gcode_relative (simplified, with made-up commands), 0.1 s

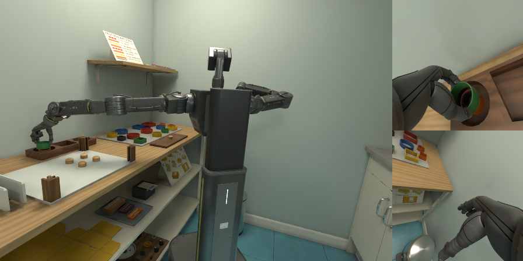R 406 -286 226, 0 0 -100, 100 0 0, 81, tips 13 -10 103, 18 89 104, 3 90 105, -11 90 102, -24 88 86. L 204 870 74, 0 1 -100, -33 -94 -1, 54, tips 13 -6 104, 20 -73 105, 5 -74 105, -8 -35 47, -18 -35 43. Base. Camera -1004 483 406, 92 -33 -22, -32 -95 6

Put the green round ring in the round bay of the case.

T2 G91 G1 X0.8 Y-1.8 Z-1.4 A0.0 B0.0 C0.0 S39.1
